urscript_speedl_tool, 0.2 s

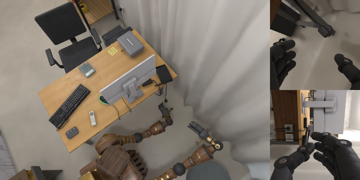R 259 1555 314, -74 3 67, -7 -100 -4, 0, tips 0 -9 144, 23 2 146, 0 6 147, -23 2 146. L 72 2049 617, -17 54 83, 65 69 -32, 75, tips 0 48 145, 23 -46 147, 0 -45 147, -23 -46 147. Camera 2428, -11 92 37, 99 12 0

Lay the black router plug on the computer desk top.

speedl(in_tool([-0.002, -0.002, 0.000, 0.00, 0.00, 0.00]), a=5) # right
rq_move(255) # right
set_thumb([0.000, 0.000, 0.000]) # right
set_index([0.000, 0.000, 0.000]) # right
set_middle([0.000, 0.000, 0.000]) # right
set_ring([0.000, 0.000, 0.000]) # right
speedl(in_tool([-0.005, -0.009, 0.044, -0.40, 0.41, -0.91]), a=5) # left
rq_move(101) # left
set_thumb([0.000, 0.000, 0.000]) # left
set_index([0.000, 0.000, 0.000]) # left
set_middle([0.000, 0.000, 0.000]) # left
set_ring([0.000, 0.000, 0.000]) # left
